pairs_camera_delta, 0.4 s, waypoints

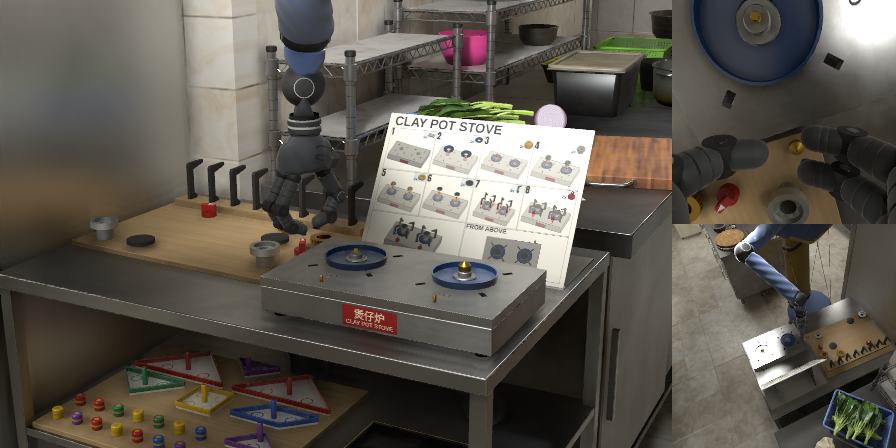R -52 10 1882, 2 96 29, -80 19 -57, 24, tips 0 -24 158, 15 22 160, -15 22 160. Base. Camera 1450, -2 -96 -29

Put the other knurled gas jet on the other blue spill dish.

position x=-39 y=+45 z=+39 rotation rx=-0.1 ry=-8.5 rz=-2.1 grip=-1 thumb thumb_x=+0 thumb_y=+0 thumb_z=+0 index index_x=+0 index_y=+0 index_z=+0 middle middle_x=+0 middle_y=+0 middle_z=+0 | base forward=+0 left=+1 turn_left=+0.0
